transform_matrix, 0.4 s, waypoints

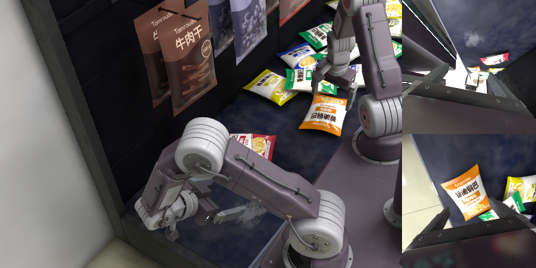R 314 -456 109, 16 -16 -97, 98 -6 17, 110. L 360 98 186, -13 -81 -57, 94 -28 18, 110. Camera -233 818 1255, 49 -56 -67, -82 -55 -14
right matrix: 0.085 0.984 0.156 0.314 0.985 -0.060 -0.160 -0.456 -0.148 0.168 -0.975 0.109; gripper: 0.110
left matrix: 0.309 0.941 -0.134 0.360 0.517 -0.285 -0.807 0.098 -0.798 0.180 -0.575 0.186; gripper: 0.110

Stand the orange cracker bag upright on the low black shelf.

right matrix: -0.079 0.961 0.265 0.328 0.953 0.151 -0.261 -0.455 -0.291 0.232 -0.928 0.093
left matrix: 0.310 0.941 -0.134 0.360 0.516 -0.285 -0.808 0.098 -0.798 0.181 -0.574 0.186
